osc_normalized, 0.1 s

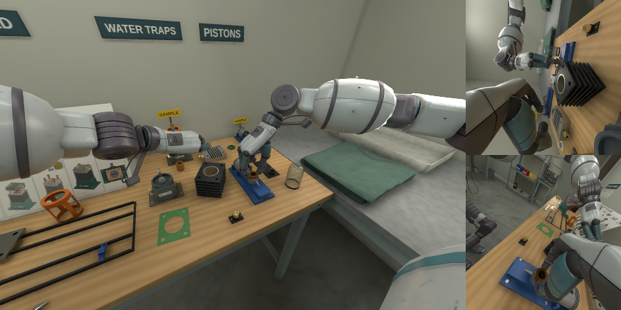R 566 -351 65, -3 1 -100, 16 99 0, 16, tips 22 33 153, 23 82 155, 9 56 79. L 729 -207 121, 64 -42 -64, 43 89 -15, 12, tips 24 -36 133, 26 -81 135, 9 -54 93. Base. Camera 255 -51 415, 69 -48 -55, -57 -82 0

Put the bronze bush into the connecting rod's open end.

[0.000, 0.000, 0.018, 0.000, 0.000, 0.000, 0.72, 0.000, 0.000, 0.000, 0.000, 0.000, 0.000, 0.000, 0.000, 0.000, 0.000, 0.000, 0.000, 0.000, 0.000, 0.000, 0.80, 0.000, 0.000, 0.000, 0.000, 0.000, 0.000, 0.000, 0.000, 0.000, 0.000, 0.000, 0.000]
